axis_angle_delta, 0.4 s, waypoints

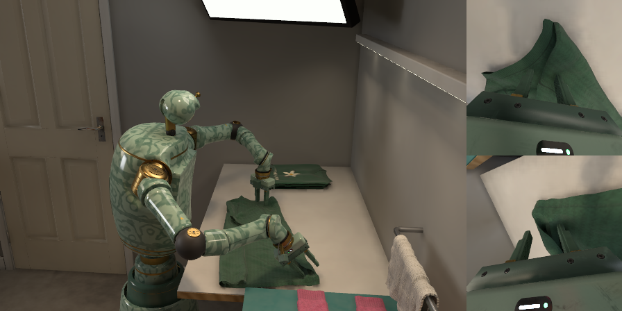R 633 -259 856, 63 11 -77, -76 -14 -64, 51. L 430 262 850, -3 2 -100, 77 -64 -3, 42. Base. Camera 575 -1563 1708, -14 93 -33, 99 14 -1

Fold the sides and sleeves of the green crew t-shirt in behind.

right position: 1.5 0.3 0.0; rotation: 0.15 -0.95 -0.27 0.1
left position: 0.0 0.0 -0.3
base: 0.0 0.0 0.0
